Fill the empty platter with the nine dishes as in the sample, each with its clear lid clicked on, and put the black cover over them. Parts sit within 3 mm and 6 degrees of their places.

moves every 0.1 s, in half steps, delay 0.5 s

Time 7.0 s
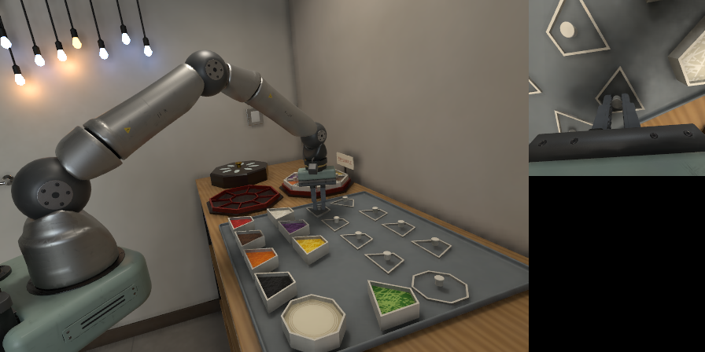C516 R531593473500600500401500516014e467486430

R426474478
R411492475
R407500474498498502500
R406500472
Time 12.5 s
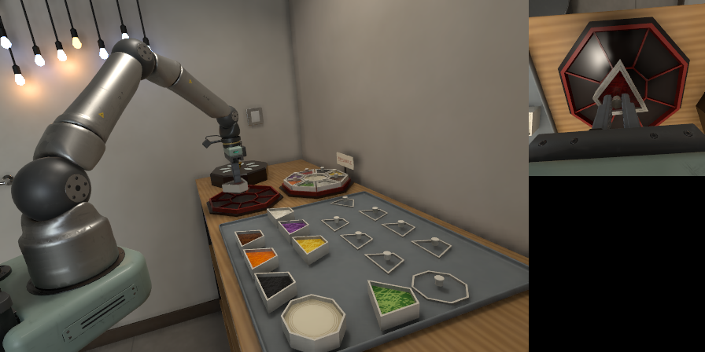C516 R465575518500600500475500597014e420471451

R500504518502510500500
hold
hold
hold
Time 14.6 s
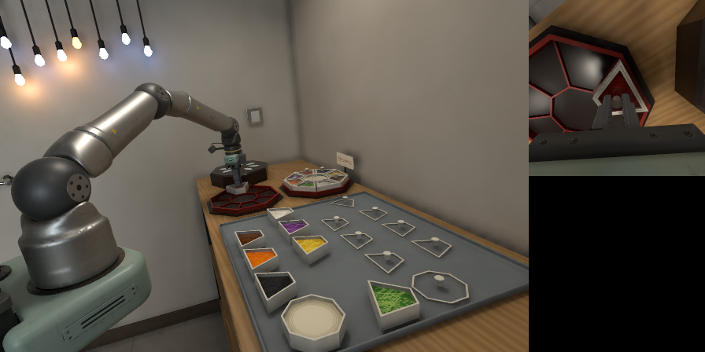C516 R462587540501600500516500599014e420497466

R504474497
R514468489500498500500
R527470480500496500500
R544480464500492500500
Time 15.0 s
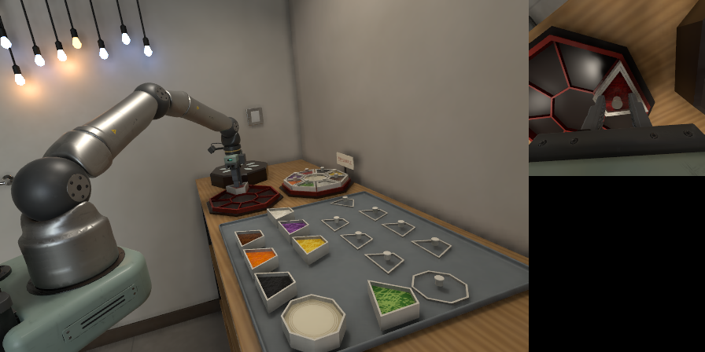C516 R462587540501600500516500599034e420497466

R560492453502490500500
R572496442502488500500
R577498437500486498500
R579500437500486498500
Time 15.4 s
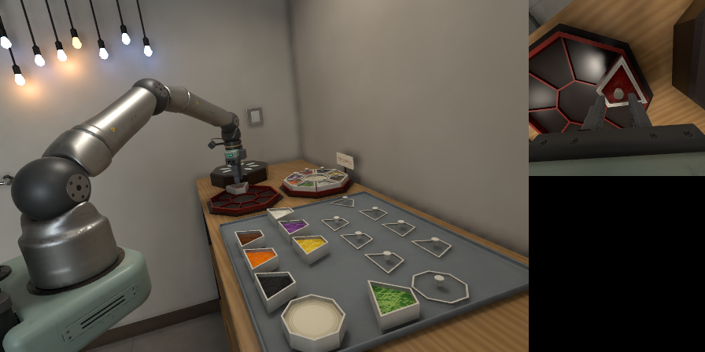C516 R464581539501600500515500599034e420494465

R579500437500486498500
R580500434500486498500
R579500437502486498500
R579500437502486498500
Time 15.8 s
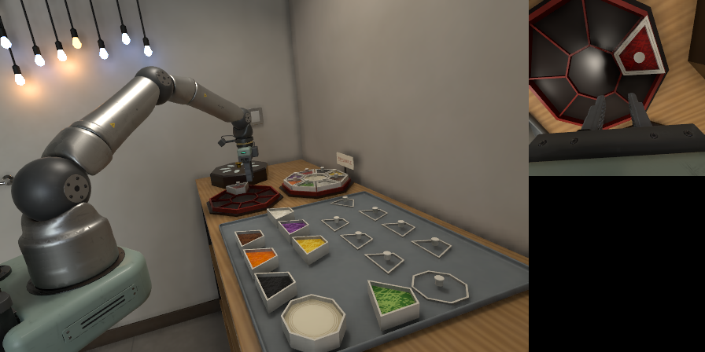C516 R480579526502600501505499600034e428486459

R580500434500486498500e542498475
R581500436500486498500e542504477
R579500437500486498500
R579500437500486498500
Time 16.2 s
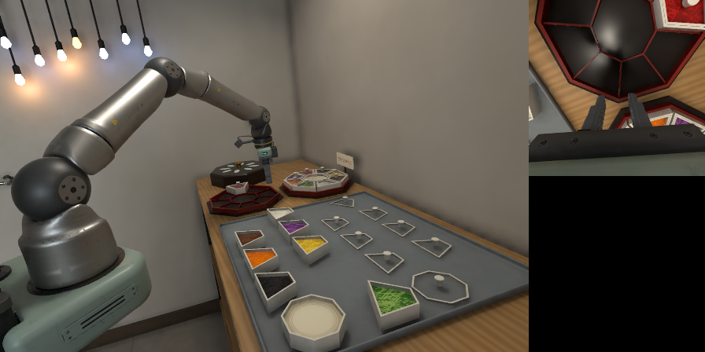C516 R498579512503600502494498600034e438483452

R581500436500486498500
R579500437500486498500
R578500435502486498500
R579500437502486498500
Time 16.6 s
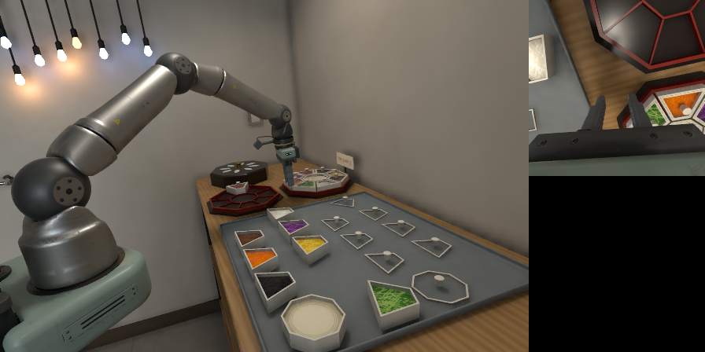C516 R514579499504600502484498599034e445483448

R581500436500486498500
R581500436500486498500
R579500437500486498500
R579502437500486498500
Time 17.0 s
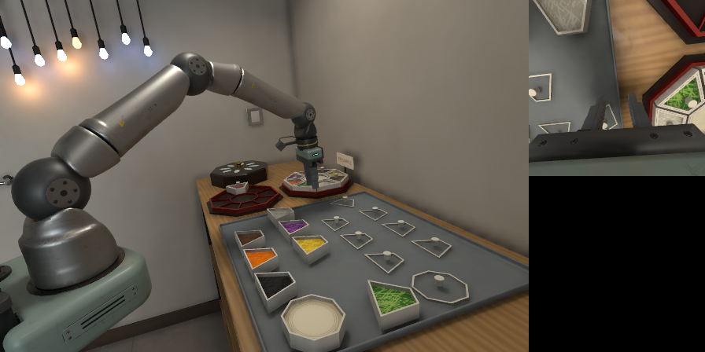C516 R534579483505600503472499596034e459485439

R577504439502486498500
R566510445502488498500
R554518456500490498500
R536524474500494498500
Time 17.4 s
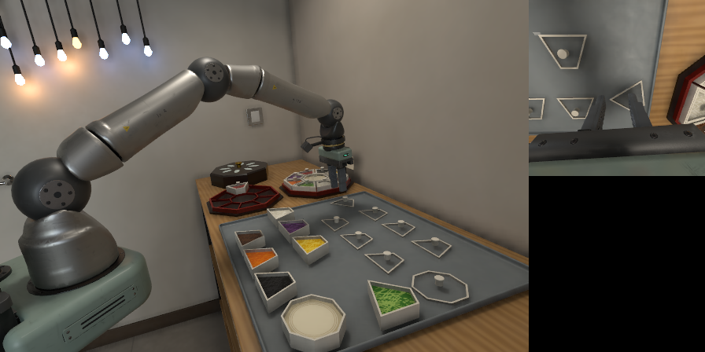C516 R552579469506600503461499592034e470492431

R518524486500498498500
R507514494
hold
hold
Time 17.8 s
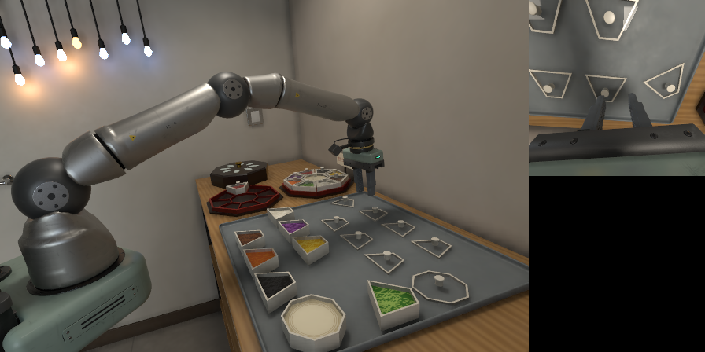C516 R567581457507600504453499588034e480503423

hold
hold
R500516500
R498530500500498500500
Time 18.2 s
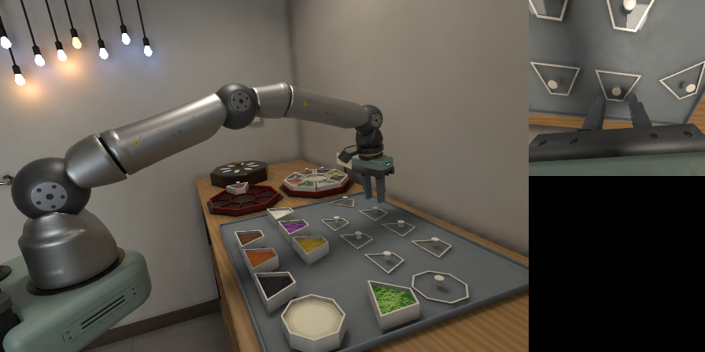C516 R569585455508600504452500588034e482506421

R498536500
R500532502
R500524500
R500514500
hold
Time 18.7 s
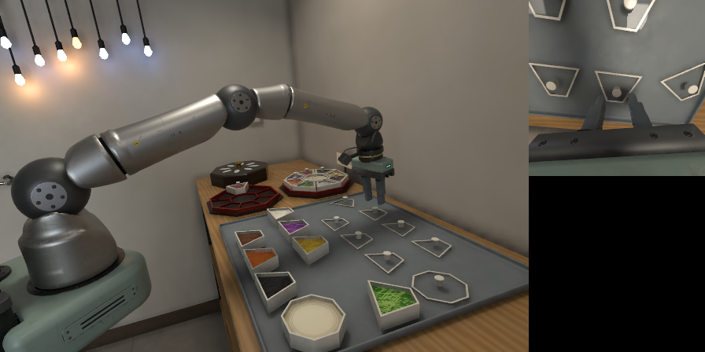C516 R569588455508600504451500587034e482507422

hold
R500500500500500500466
hold
hold
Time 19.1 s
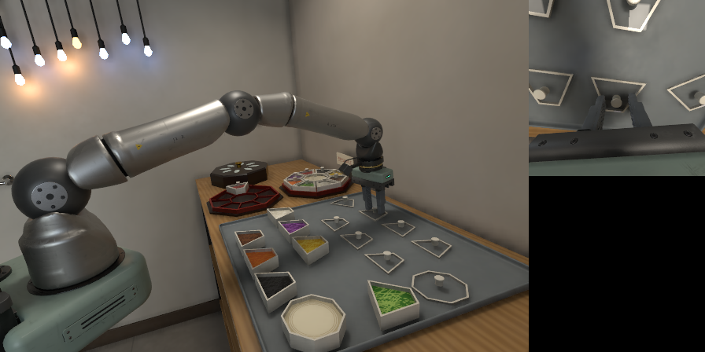C516 R569593455508600504451500587034e483510422

hold
R500498500
R500488500
R500476500
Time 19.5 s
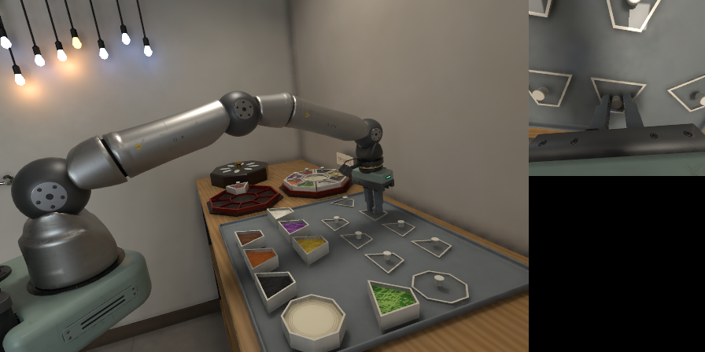C516 R569593455508600504451500587015e483510422

R496462499
R487454497
R467454490
R446460485
R424474479
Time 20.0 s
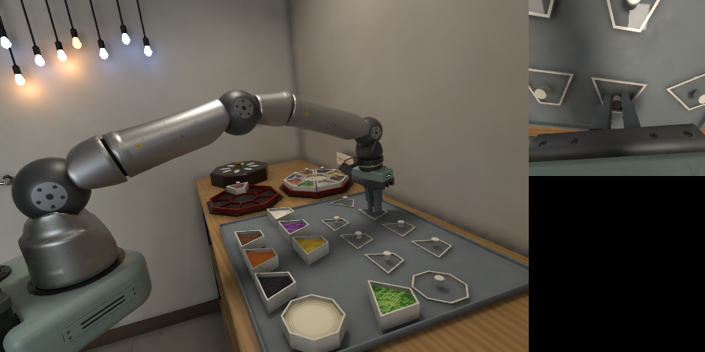C516 R569591455508600504451500587014e483509422

R411490475
R406500472e443418502
R405500473
R405500473
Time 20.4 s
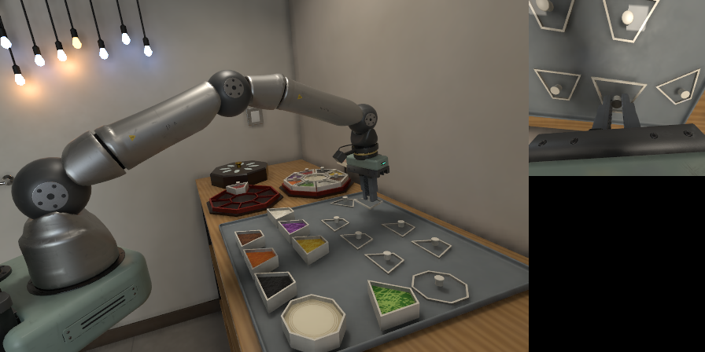C516 R562581453508600505451500587014e477493422

R406500472
R406500472
R411500473
R420500478
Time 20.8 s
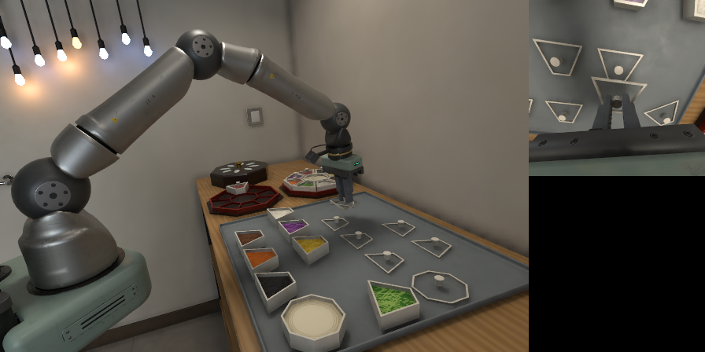C516 R542580448508600505451500587014e464473421

R433500481
R452500485
R469500490
R485500495
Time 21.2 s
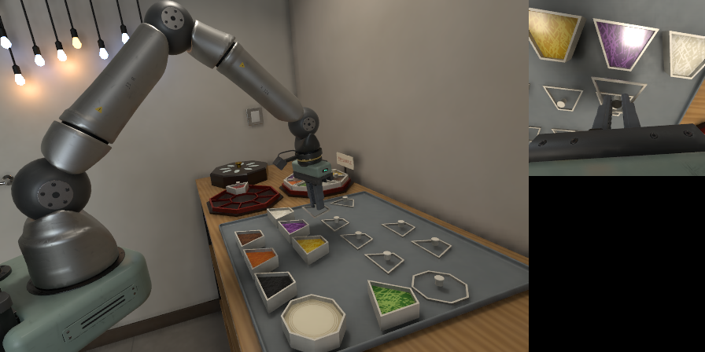C516 R521580441508600505451500587014e452461418

hold
hold
R500500502500502500500
hold
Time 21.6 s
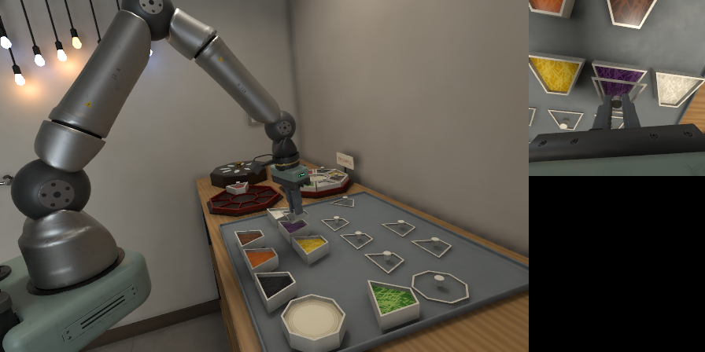C516 R510580438508600504451500587014e447456416

hold
R500520498500498500500
R500536498
R502534500
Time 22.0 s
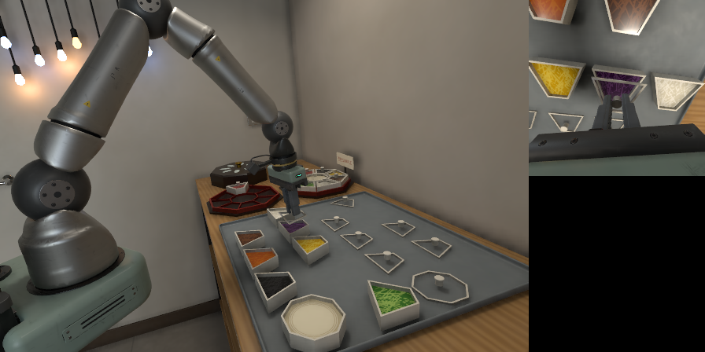C516 R509580438508600504452500588014e446455415

R500524500
R500524500
R500528500
R500528500
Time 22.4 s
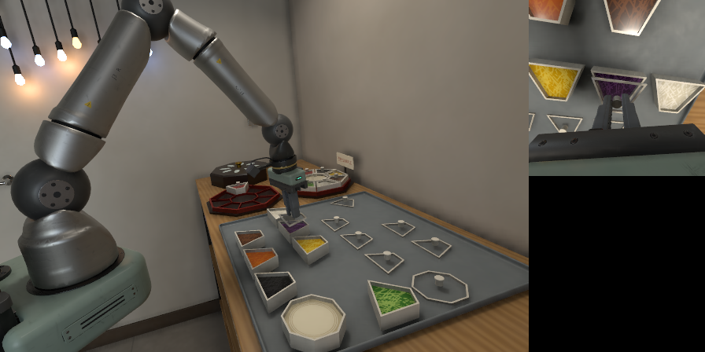C516 R509583438508600504451500587014e447456416

R500524500
R500514500
R500500500
R500486500
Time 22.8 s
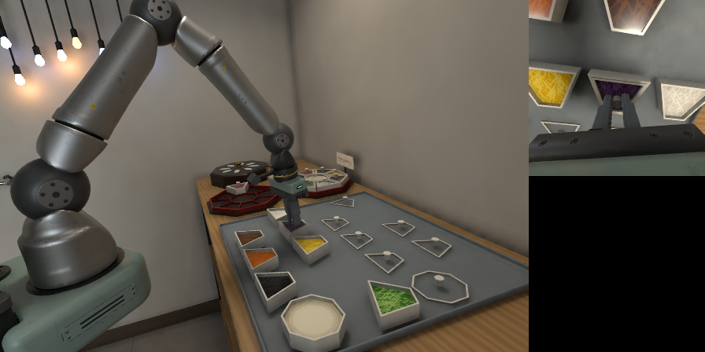C516 R509587438508600505451500587015e450459417

R500476500
R500480500
hold
hold
hold
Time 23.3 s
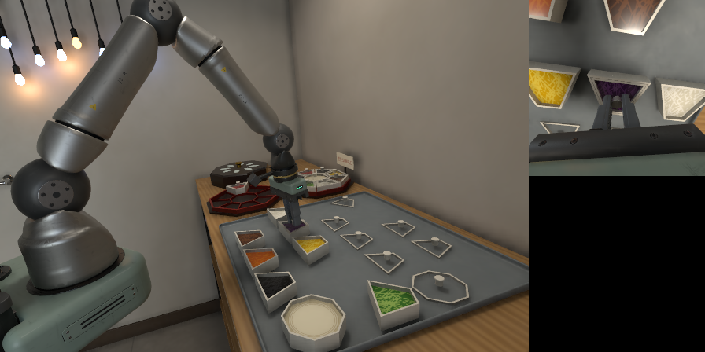C516 R509587438508600504451500587014e450458417

R500482500
R498462500
R493452507
R486452521500504500500
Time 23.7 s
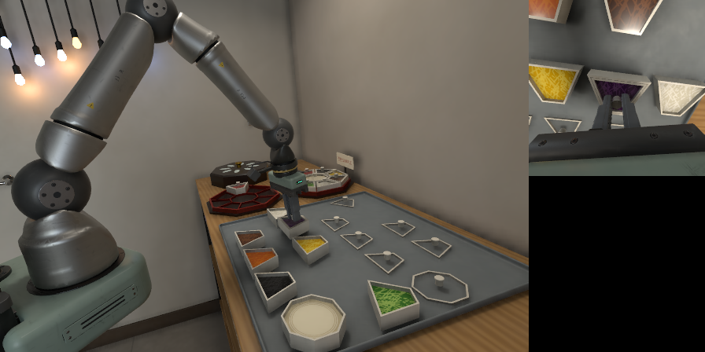C516 R509584438508600504451500587014e448457416

R472464544500510500500
R458478564500516500500
R449492580500520500500
R446498587500522500500
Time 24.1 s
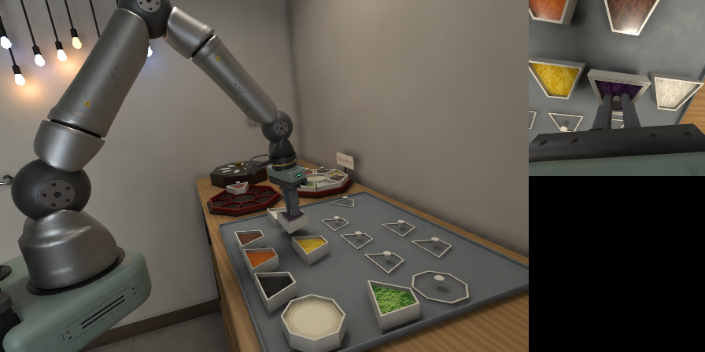C516 R509579438508600504451500587014e446455415

R445500589500522500500
R443500589500522500500
R443500589500520500500
R443500589500520500500
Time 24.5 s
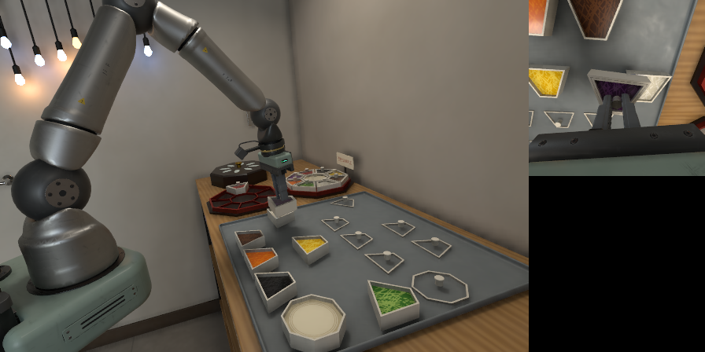C516 R501572449508600504460500592014e438452417

R443500589500522500500
R443500589500522500500
R443500589502522500500
R443500589502522500500
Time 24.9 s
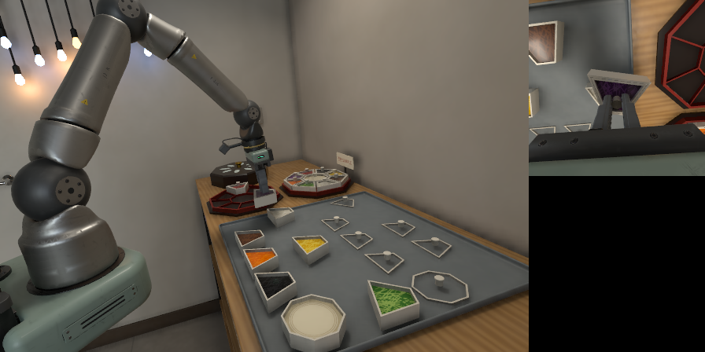C516 R487572471509600502478500597014e427454430

R443500589500522500500
R445500589500522500500e457538548
R442500587500520500500e458542545
R442500587500520500500e466542542
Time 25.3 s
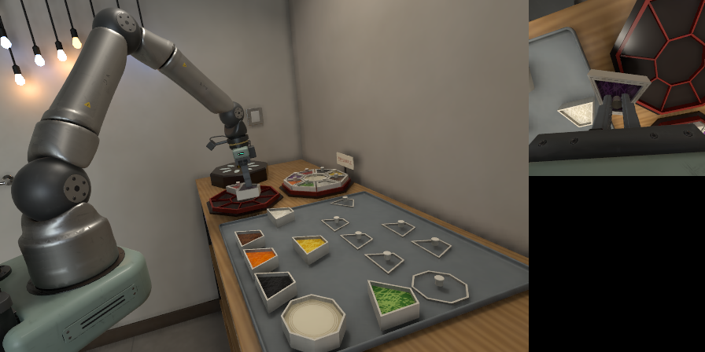C516 R476572489509600500492500600014e420458437

R448502584502520500500e474544540
R452506575502518500500e479544537
R463518557500514500500e486542531
R474530540500510500500
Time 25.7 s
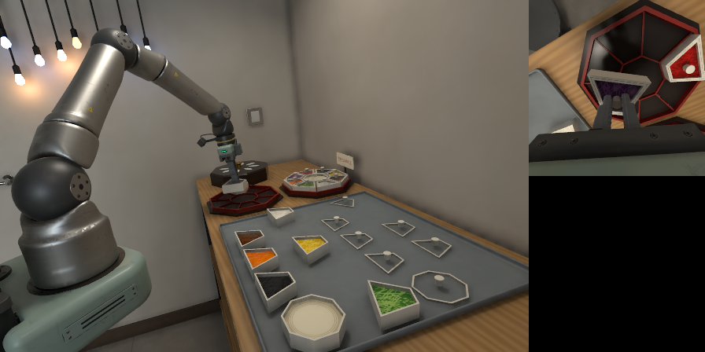C516 R463572509509600499510500600014e411465447

R488536521
R497534507
R502530500
R500526500
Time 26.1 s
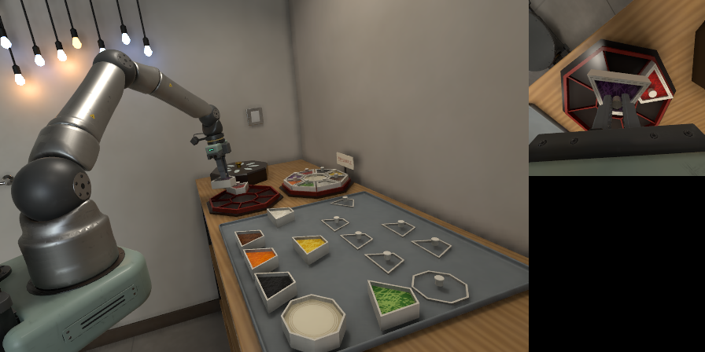C516 R451574527509600497525501597014e404477458

R500522498
R500518500
R500516500
R500514500
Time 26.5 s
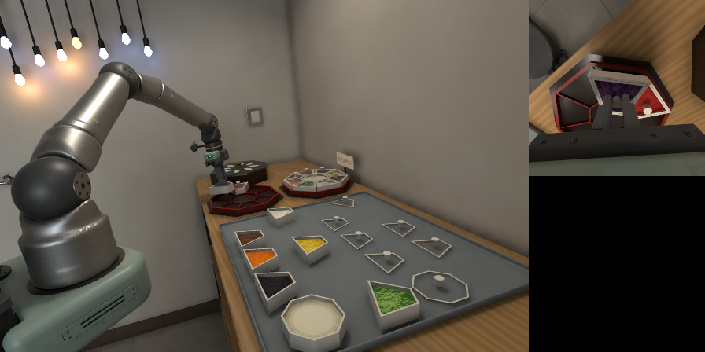C516 R449581530509600497527500596014e404482461

hold
hold
hold
R498502500500502500520
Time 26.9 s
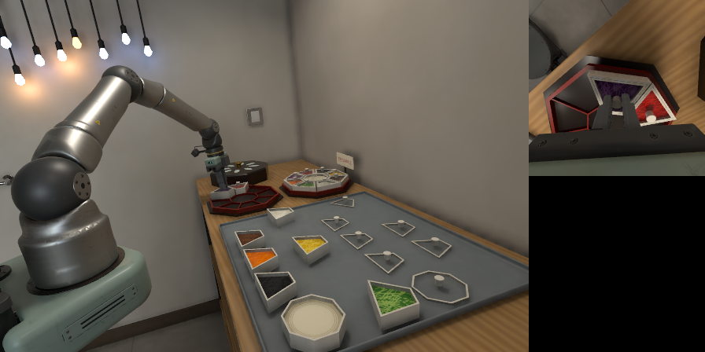C516 R449585530509600497527500596014e404484462

R498498500
R500486500
R504474499
R512468487
R525470470
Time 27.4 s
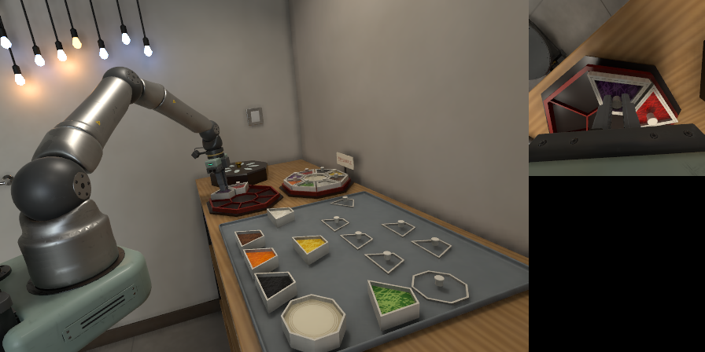C516 R449586530509600497527500596014e404485463

R543480450
R557492437500498502500
R567498427
R571500420500500502500
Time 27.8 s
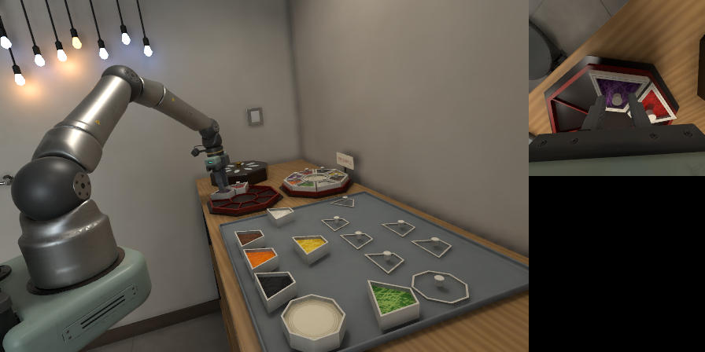C516 R450583530509600497528500596034e404482461

R571500418500500502500
R571500418500498502500
R571500420
R571500420498500502500
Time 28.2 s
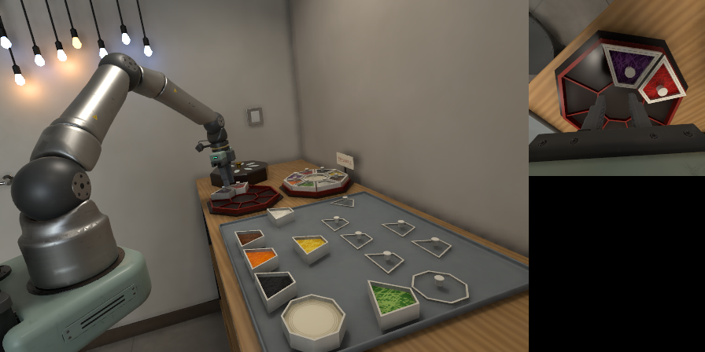C516 R458579520509600498527500596034e408476457

R571500418498500502500
R571500418500500502500
R571498418500500502500
R573500418500498502500
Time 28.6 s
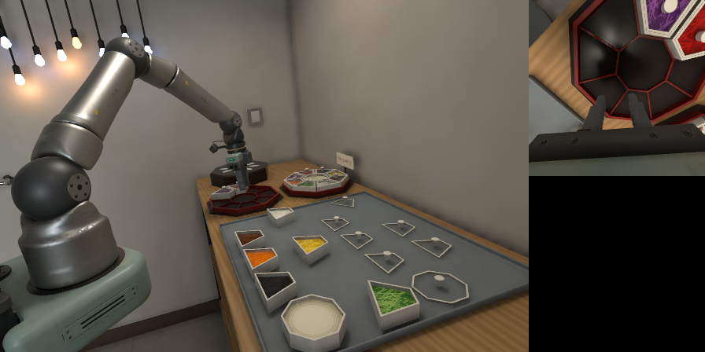C516 R476579500507600499526499596034e420468448

R571500420500498502500
R571500420500500502500
R571500420500500502500
R571500418500500502500
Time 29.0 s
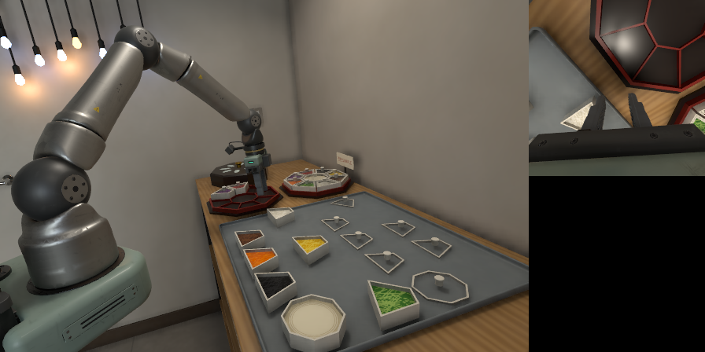C516 R490579484506600499526500596034e428466443

R571500418500500502500
R571500418500500502500
R571500418
R571500420500498502500e549520470
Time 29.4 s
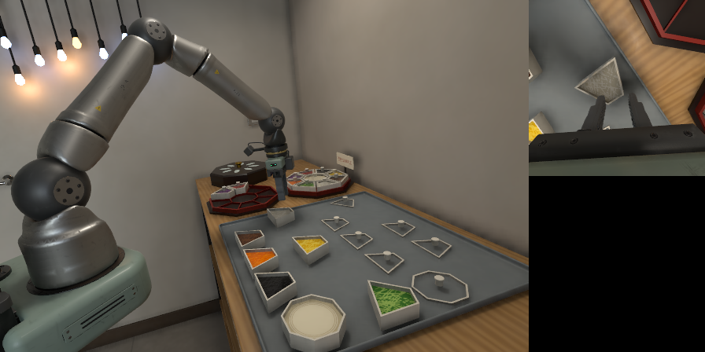C516 R508579464504600499525500597034e442465434

R573500420
R569502420500500502500
R561510430
R551520442
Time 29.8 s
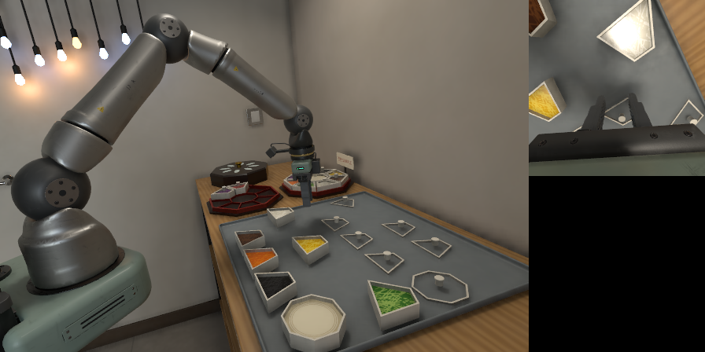C516 R522579448502600500525500597034e451466428

R533526463
R516524480500500500500
R505516495
hold
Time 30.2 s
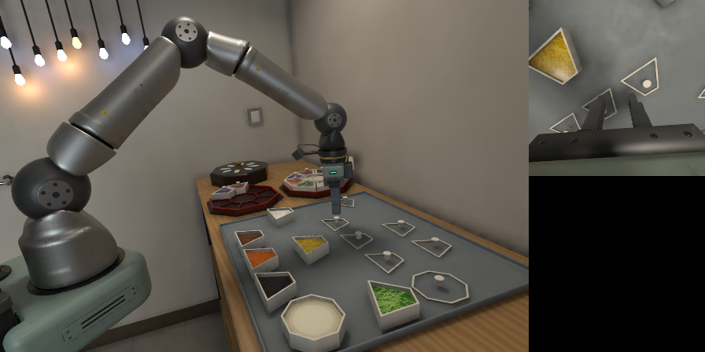C516 R538579430500600500524500597034e462471421

hold
R500500500
R502502500
R502516500
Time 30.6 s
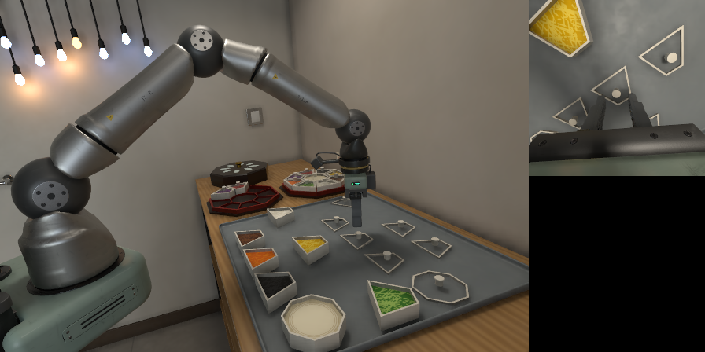C516 R546585421500600500524500597034e470478416

R500530498500498500500
R500534498
R500532500
R500524502
R500512500
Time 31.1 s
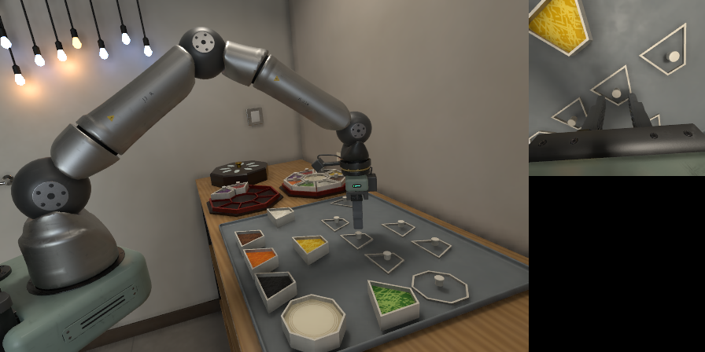C516 R547585421500600500524500597034e471478417

R500504500
hold
hold
R500500500500500500466
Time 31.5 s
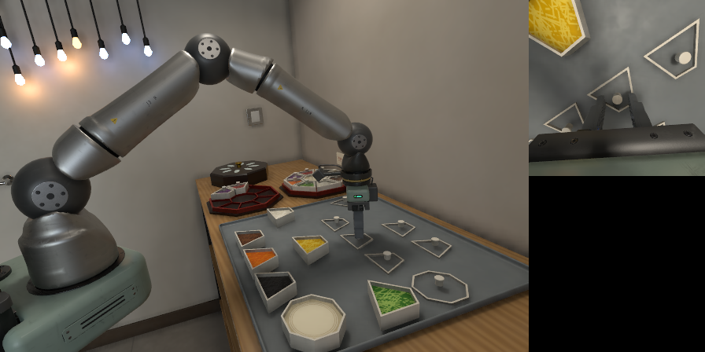C516 R546593420500600500524500597034e473482417

hold
hold
hold
R500498500
